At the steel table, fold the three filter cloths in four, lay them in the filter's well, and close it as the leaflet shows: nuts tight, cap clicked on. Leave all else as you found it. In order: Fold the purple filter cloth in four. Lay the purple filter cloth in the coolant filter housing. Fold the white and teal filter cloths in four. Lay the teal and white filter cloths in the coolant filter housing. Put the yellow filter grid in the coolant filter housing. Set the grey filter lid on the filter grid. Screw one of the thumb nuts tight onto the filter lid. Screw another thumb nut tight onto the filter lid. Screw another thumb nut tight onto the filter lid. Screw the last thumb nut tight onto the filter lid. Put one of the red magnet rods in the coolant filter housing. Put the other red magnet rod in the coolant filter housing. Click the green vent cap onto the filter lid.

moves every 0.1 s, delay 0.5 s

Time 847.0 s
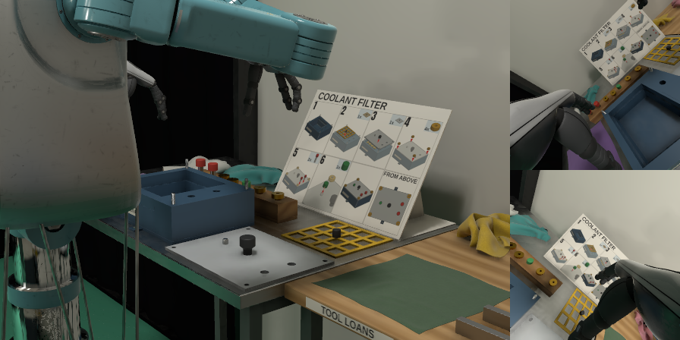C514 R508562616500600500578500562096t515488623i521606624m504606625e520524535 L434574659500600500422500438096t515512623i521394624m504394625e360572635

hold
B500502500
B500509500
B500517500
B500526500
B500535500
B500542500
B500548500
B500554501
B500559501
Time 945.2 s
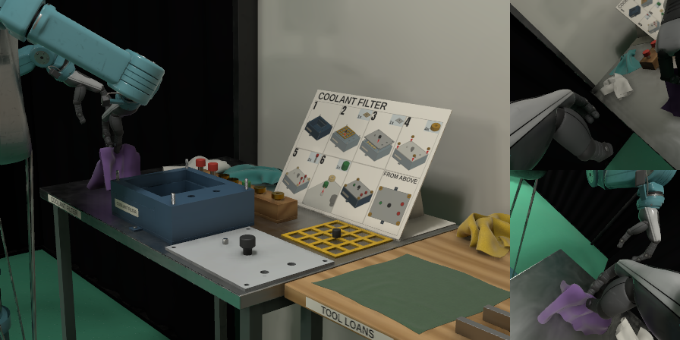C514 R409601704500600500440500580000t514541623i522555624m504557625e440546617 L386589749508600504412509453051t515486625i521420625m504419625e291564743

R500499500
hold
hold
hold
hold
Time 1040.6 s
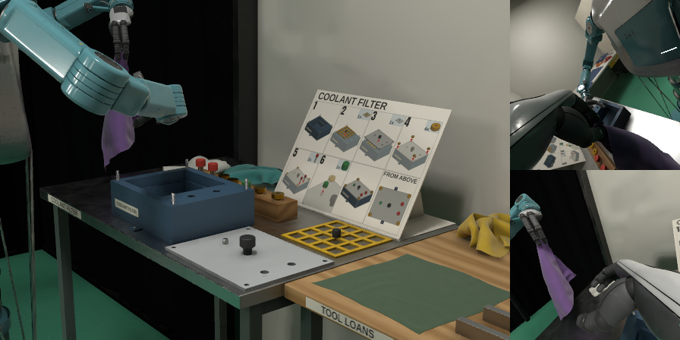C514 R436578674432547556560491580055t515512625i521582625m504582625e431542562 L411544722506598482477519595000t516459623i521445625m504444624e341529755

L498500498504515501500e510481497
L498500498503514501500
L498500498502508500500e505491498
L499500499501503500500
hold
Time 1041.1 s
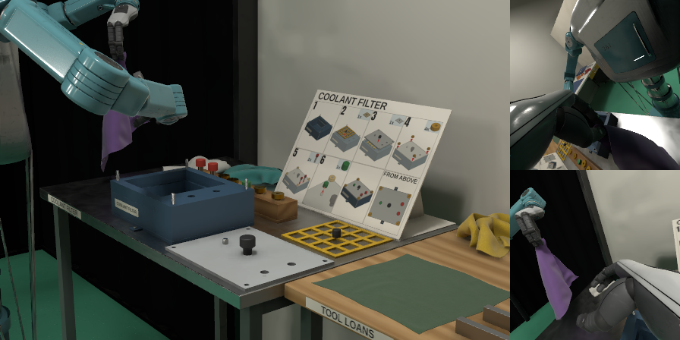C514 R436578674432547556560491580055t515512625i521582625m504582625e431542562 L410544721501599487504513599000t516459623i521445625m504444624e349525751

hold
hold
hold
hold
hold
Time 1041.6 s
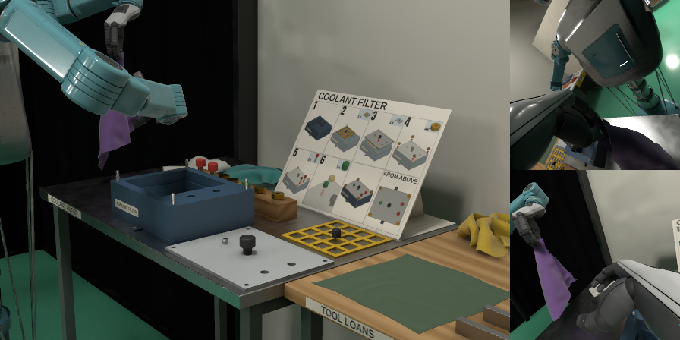C514 R436578674432547556560491580055t515512625i521582625m504582625e432542562 L409544720498600491520509598000t516459623i521445625m504444624e352519750

hold
hold
hold
hold
hold
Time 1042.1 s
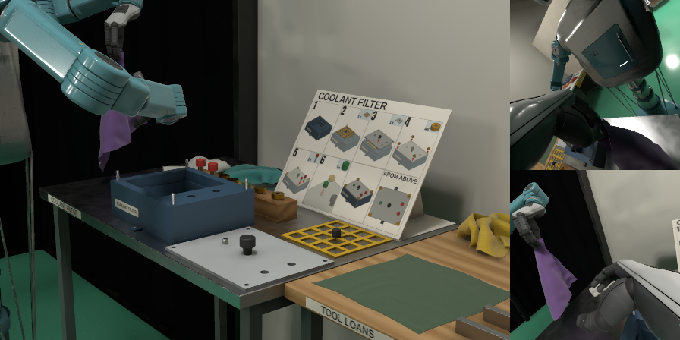C514 R436578674432547556560491580055t515512625i521582625m504582625e431542562 L409544720498600491520509598000t516459623i521445625m504444624e352519750

hold
hold
hold
hold
hold
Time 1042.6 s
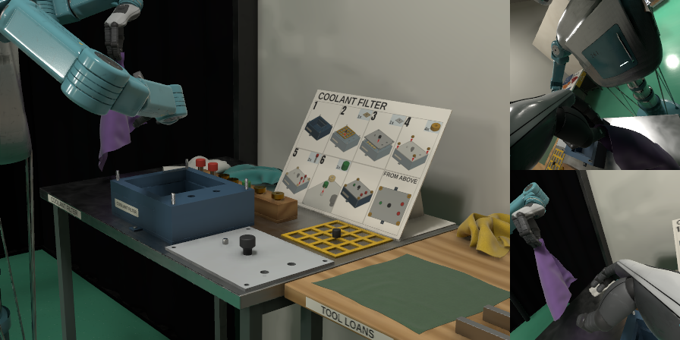C514 R436578674432547556560491580055t515512625i521582625m504582625e431542562 L409544720498600491520509598000t516459623i521445625m504444624e352519750

hold
hold
hold
hold
hold
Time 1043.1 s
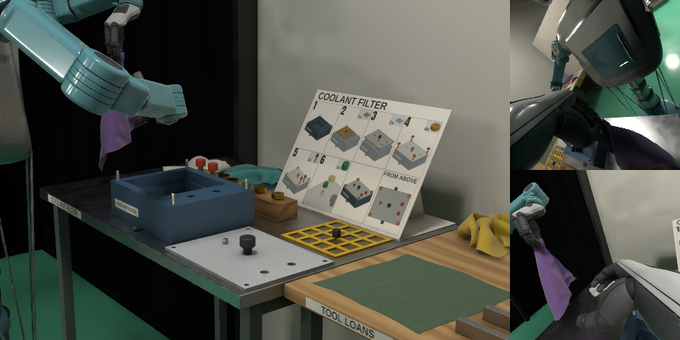C514 R436578674432547556560491580055t515512625i521582625m504582625e431542562 L409544720498600491520509598000t516459623i521445625m504444624e352519750

hold
hold
hold
hold
hold
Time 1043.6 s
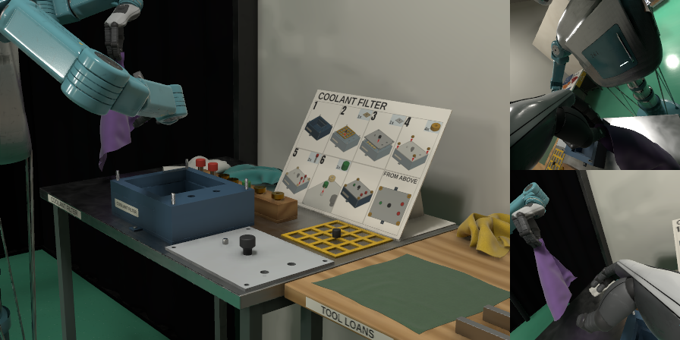C514 R436578674432547556560491580055t515512625i521582625m504582625e431542562 L409544720498600491520509598000t516459623i521445625m504444624e352519750

hold
hold
hold
hold
hold
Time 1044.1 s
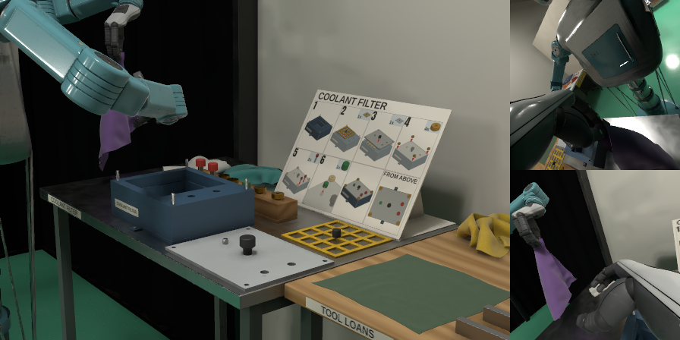C514 R436578674432547556560491580055t515512625i521582625m504582625e431542562 L409544720498600491520509598000t516459623i521445625m504444624e352519750

hold
hold
hold
R503499515500497501500t500501500i500499500m500498500
R506499530499495503500t500504500i500497500m500499500
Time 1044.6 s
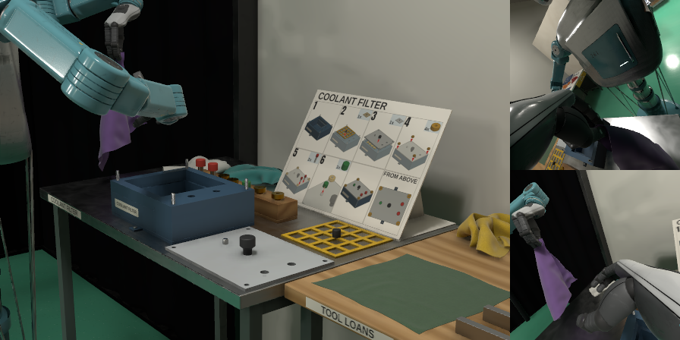C514 R436578674432547556560491580055t515512625i521582625m504582625e431542562 L409544720498600491520509598000t516459623i521445625m504444624e352519750

R508499537499494503500t500502500i500498500m500498500
R508499537499494503500t500503500i500498500
R508498536499494503500t501508499i499495500m500497500
R507498535499494503500t500503500i500496500m500496500
R507498535499494502500t500503500m500498500
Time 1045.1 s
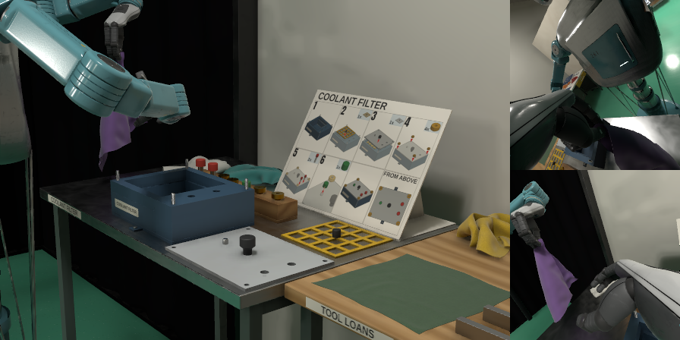C514 R437578678430546554557492582054t515512625i521581625m504581625e432543564 L409544720498600491520509598000t516459623i521445625m504444624e352519750

R508499536499495502500i500498500m500498500
R508499536499495502500t500501500
R505499535499495502500t500506499i500495499m500498499e503495547
R496502528499497502500t499500500i500499500m500499500e500496533
R488505520t500504500i500497500m500498500
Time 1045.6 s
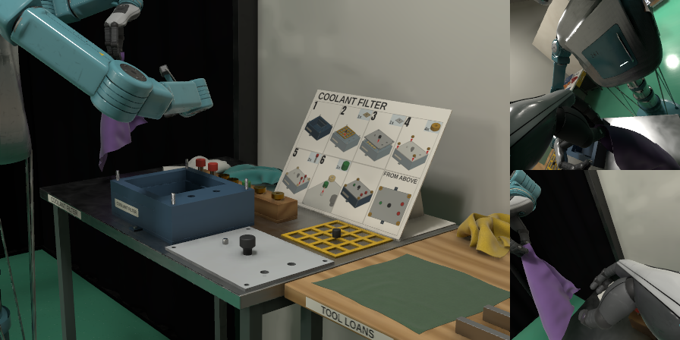C514 R440577697421543544548497588043t516519624i521576625m504578625e438549587 L409544720498600491520509598000t516459623i521445625m504444624e352519750

R483508515t500499501i500500501
R483508514500500499500t500501500i500499500m500500501
R483507515t500507499i500496499m500498500
R484507515t500501500i500499500m500499500
R490505509t500505499i500497499m500498499
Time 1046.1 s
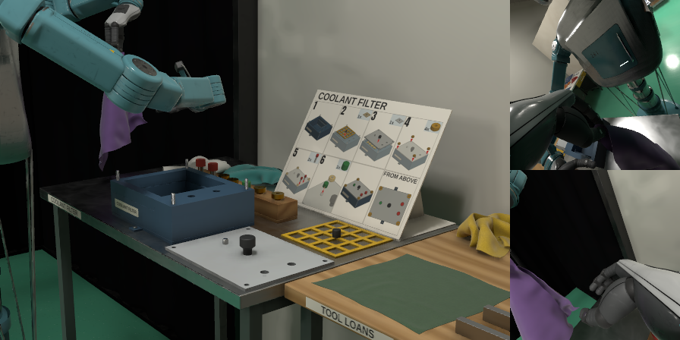C514 R441577714416540537540500592038t515521624i521573625m504576625e439549610 L409544720498600491520509598000t516459623i521445625m504444624e352519750

Rt500497500i500502500m500498500
R500500500i500501500m500498500
hold
hold
hold
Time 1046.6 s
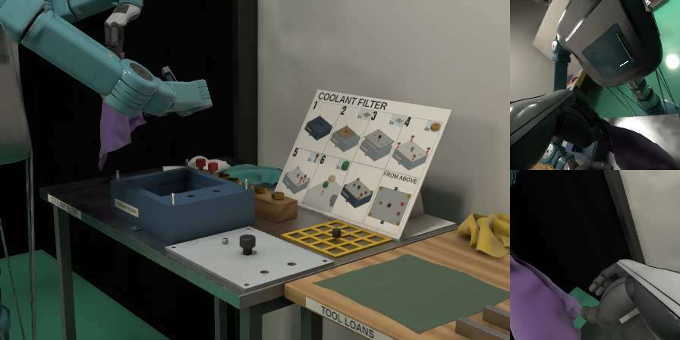C514 R432581721416541536540500592032t515525624i521570625m504574625e436552616 L409544720498600491520509598000t516459623i521445625m504444624e352519750

hold
hold
hold
hold
hold
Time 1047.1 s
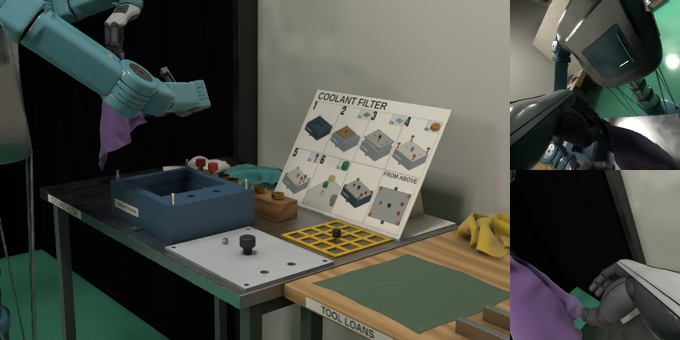C514 R432581721416541537540500592034t515523624i521571625m504572625e436552616 L409544720498600491520509598000t516459623i521445625m504444624e352519750

hold
hold
hold
hold
hold
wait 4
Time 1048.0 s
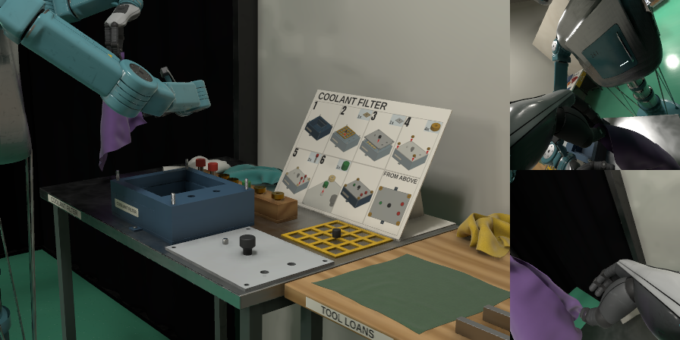C514 R432581721416541537540500592034t515523624i521571625m504572625e436552616 L409544720498600491520509598000t516459623i521445625m504444624e352519750

hold
hold
hold
hold
hold
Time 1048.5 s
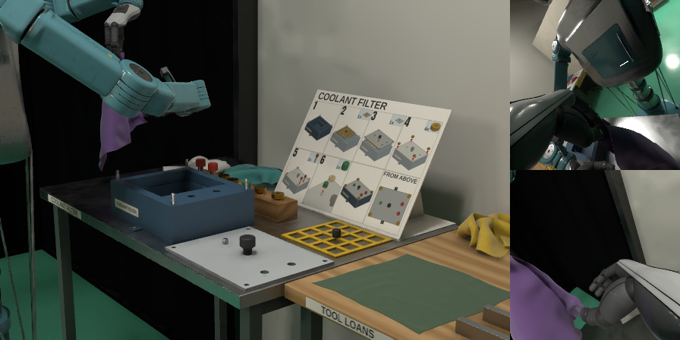C514 R432581721416541537540500592034t515523624i521571625m504572625e436552616 L409544720498600491520509598000t516459623i521445625m504444624e352519750

hold
hold
hold
hold
hold
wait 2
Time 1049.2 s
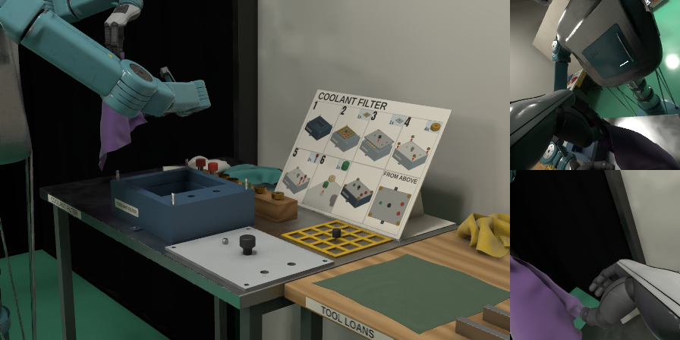C514 R432581721416541537540500592034t515523624i521571625m504572625e436552616 L409544720498600491520509598000t516459623i521445625m504444624e352519750

hold
hold
hold
hold
hold
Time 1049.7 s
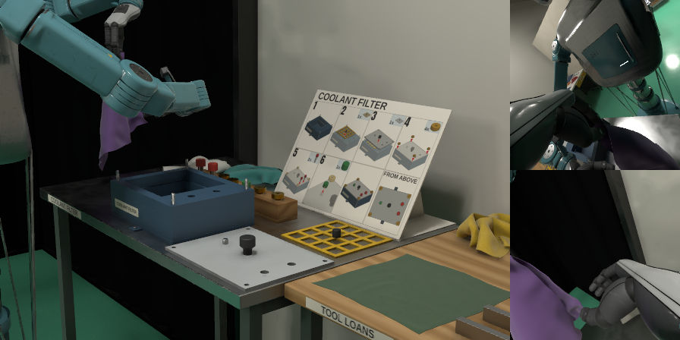C514 R432581721416541537540500592034t515523624i521571625m504572625e436552616 L409544720498600491520509598000t516459623i521445625m504444624e352519750

hold
hold
hold
hold
hold
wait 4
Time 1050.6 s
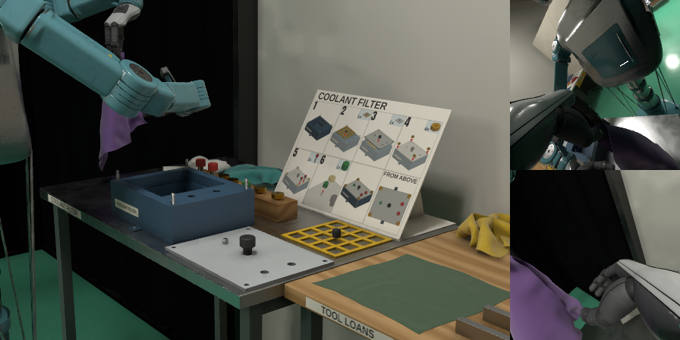C514 R432581721416541537540500592034t515523624i521571625m504572625e436552616 L409544720498600491520509598000t516459623i521445625m504444624e352519750

hold
hold
hold
hold
hold
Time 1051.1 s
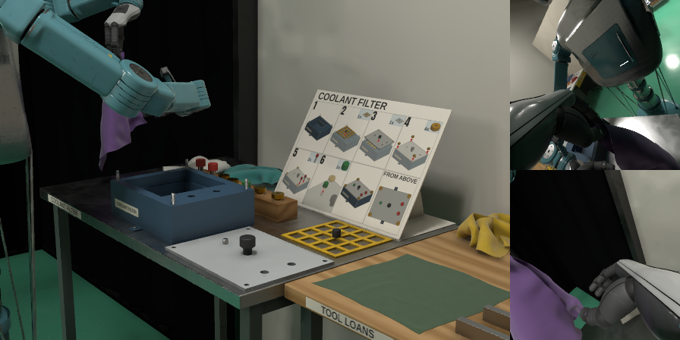C514 R432581721416541537540500592034t515523624i521571625m504572625e436552616 L409544720498600491520509598000t516459623i521445625m504444624e352519750

hold
hold
hold
hold
hold
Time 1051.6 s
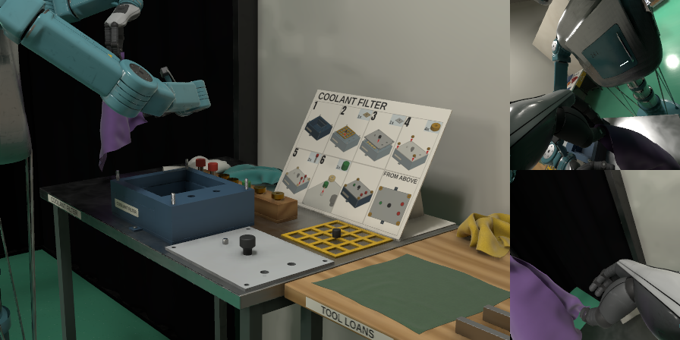C514 R432581721416541537540500592034t515523624i521571625m504572625e436552616 L409544720498600491520509598000t516459623i521445625m504444624e352519750

hold
hold
hold
hold
hold
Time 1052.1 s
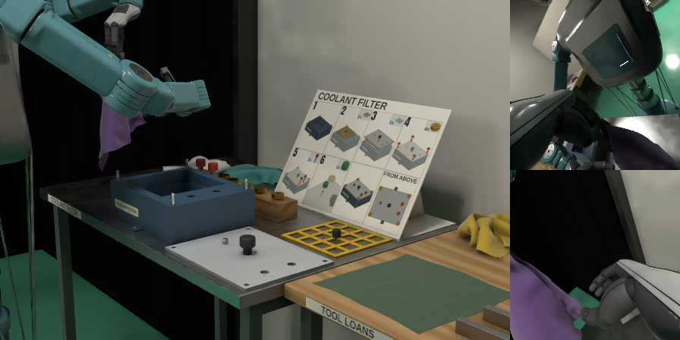C514 R432581721416541537540500592034t515523624i521571625m504572625e436552616 L409544720498600491520509598000t516459623i521445625m504444624e352519750

hold
hold
hold
hold
hold
hold
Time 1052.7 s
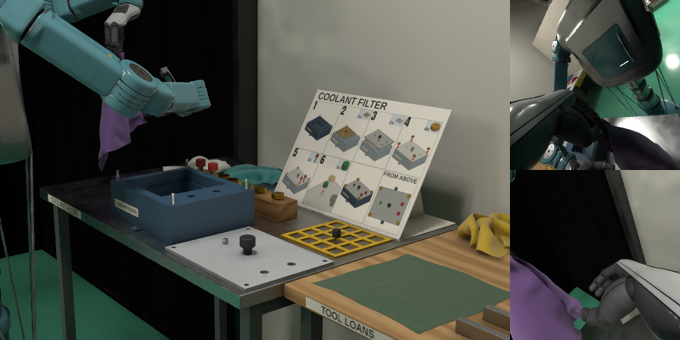C514 R432581721416541537540500592034t515523624i521571625m504572625e436552616 L409544720498600491520509598000t516459623i521445625m504444624e352519750

hold
hold
hold
hold
hold
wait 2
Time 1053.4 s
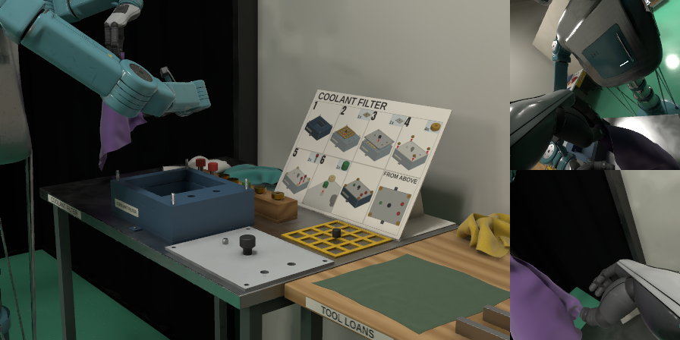C514 R432581721416541537540500592034t515523624i521571625m504572625e436552616 L409544720498600491520509598000t516459623i521445625m504444624e352519750

hold
hold
hold
hold
hold
hold
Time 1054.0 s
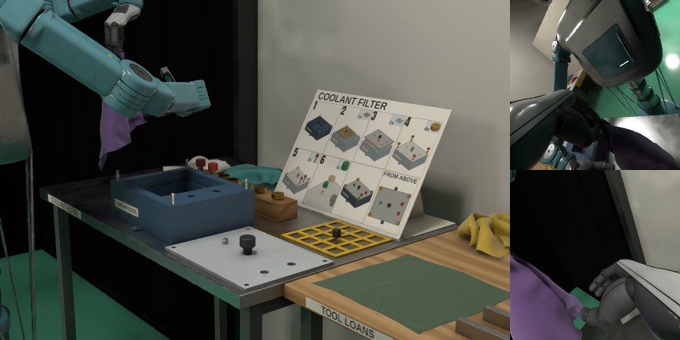C514 R432581721416541537540500592034t515523624i521571625m504572625e436552616 L409544720498600491520509598000t516459623i521445625m504444624e352519750

hold
hold
hold
hold
hold
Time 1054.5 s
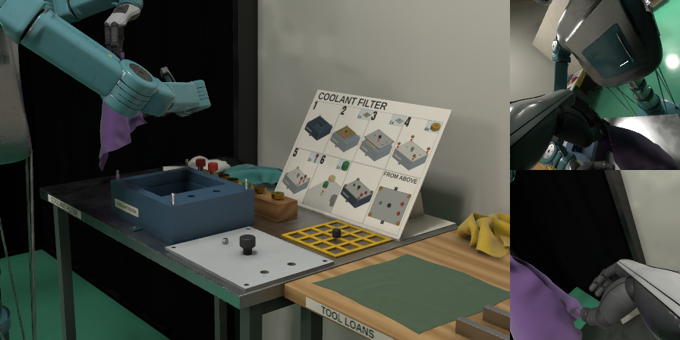C514 R432581721416541537540500592034t515523624i521571625m504572625e436552616 L409544720498600491520509598000t516459623i521445625m504444624e352519750

hold
hold
hold
hold
hold
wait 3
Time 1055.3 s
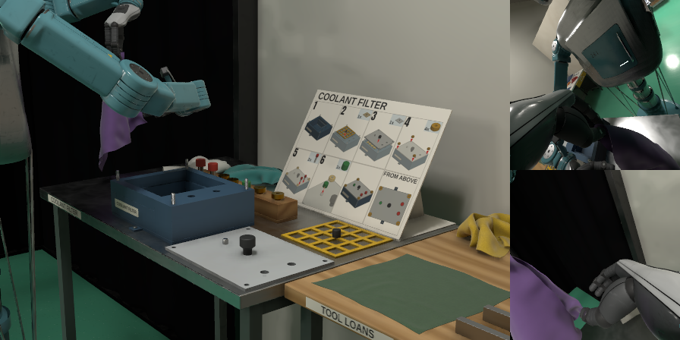C514 R432581721416541537540500592034t515523624i521571625m504572625e436552616 L409544720498600491520509598000t516459623i521445625m504444624e352519750

R493503504t500501500
R486506508t500505500i500497500m500498500
R483508509t500501500i500499500m499500500
R483508509t500505500i500497500m500498500
R483508509t500498500i500501500m500499500
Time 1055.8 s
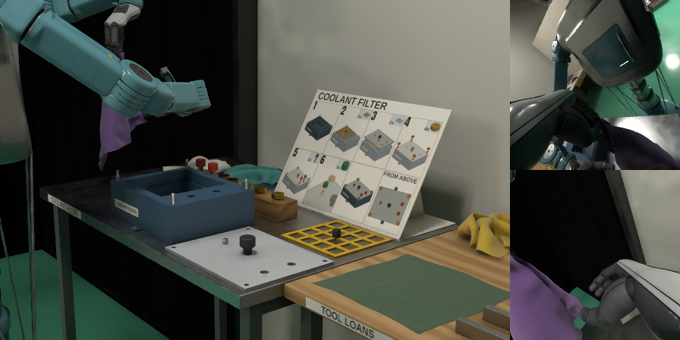C514 R432581721416541537540500592034t515523624i521571625m504572625e436552616 L409544720498600491520509598000t516459623i521445625m504444624e352519750

R484507509
R490505506
Rm500501500
hold
Rt500502500i500498500m500498500
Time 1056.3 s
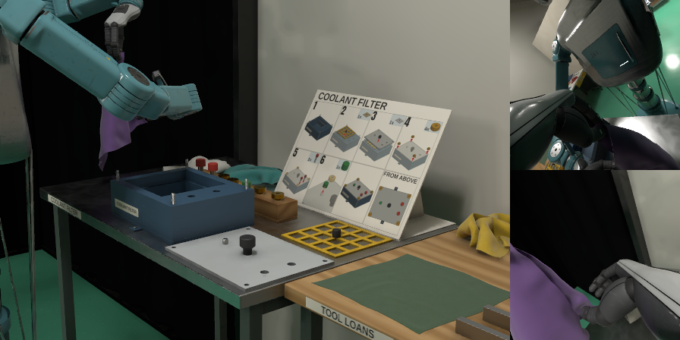C514 R425584725416541537540500592030t515525624i521569625m504571625e433554618 L409544720498600491520509598000t516459623i521445625m504444624e352519750

Ri500499500m500499500
Rt501507499i500496499m500498499
Rt500499500i500501500m500501500
Rt500504500i500497500m500498500
Rt499499501i500500501m500499501
Rt500502500i500499500m500499500
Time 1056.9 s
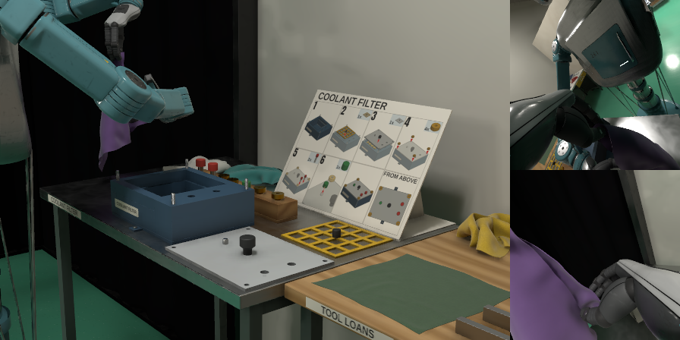C514 R421586727416541537540500592030t515524624i521570625m504570625e432556620 L409544720498600491520509598000t516459623i521445625m504444624e352519750

Rt501508498i500495499m500497499
Rt500502500i500497500m500497500
Ri500499500m500500501
Rt500503500i500498500m500499500
Rt500498500i500501500m499500500
Rt500504499i500497499m500498499
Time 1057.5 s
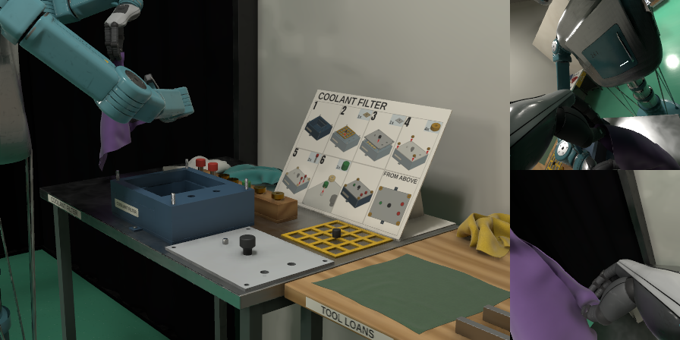C514 R421586727416541537540500592025t515528624i521568625m504568625e432555620 L409544720498600491520509598000t516459623i521445625m504444624e352519750

Rt499499501i500500501m500498501
Rt500502501i500497501m500496501
hold
Rt500505499i500497499m500498499
Rt500501500i500499500m500498500
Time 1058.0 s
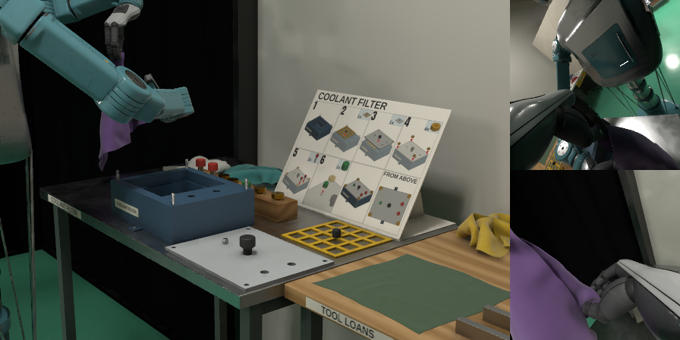C514 R421586727416541537540500592018t516532624i521564625m504566625e432555620 L409544720498600491520509598000t516459623i521445625m504444624e352519750

Rt500502500i500496500m500496500
Rt500501500i500498500m500499500
Rt501508498i500494498m500497498
Rt500502499i500498499m500498499
Rt500505498i500496499m500497499
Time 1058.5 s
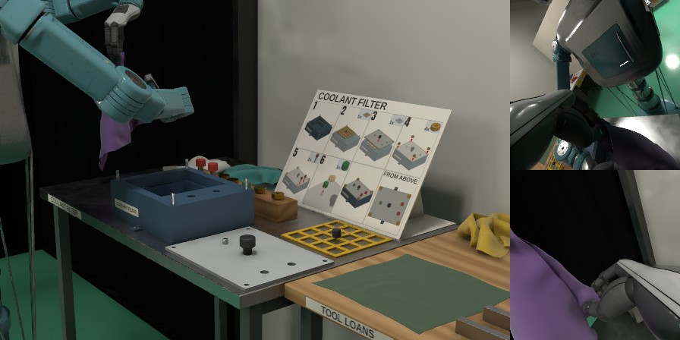C514 R421586727416541537540500592012t515535624i521561625m504562625e432555620 L409544720498600491520509598000t516459623i521445625m504444624e352519750

Rt499500501i500499501m500497501
Ri500498501m500496501
Ri500498501
Rt500503501i500496500m500495500
Rt500504500i500495500m500494500
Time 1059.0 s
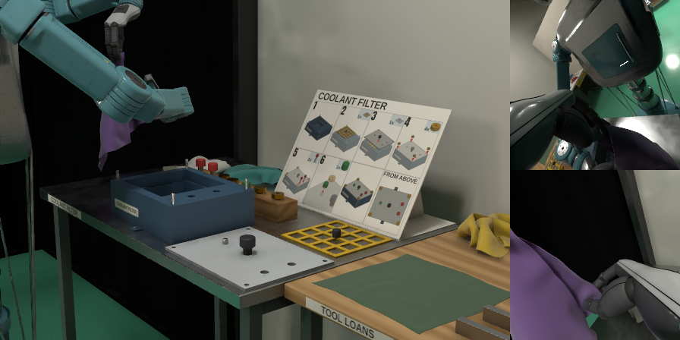C514 R421586727416541537540500592003t516539623i521556624m504558624e432555620 L409544720498600491520509598000t516459623i521445625m504444624e352519750

Rt500505500i500495499
Rt500506500i500493499m500495500
Rt500505499i500497499m500498499
Rt501510497i499493498m501496498
Rt501517493i498488495m501493496
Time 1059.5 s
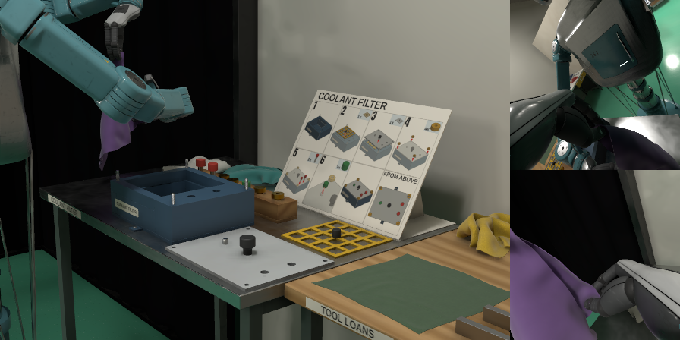C514 R421586727416541537540500592000t515540625i521553626m504552626e432555620 L409544720498600491520509598000t516459623i521445625m504444624e352519750

Rt502521492i498487494m501492496
hold
hold
hold
hold
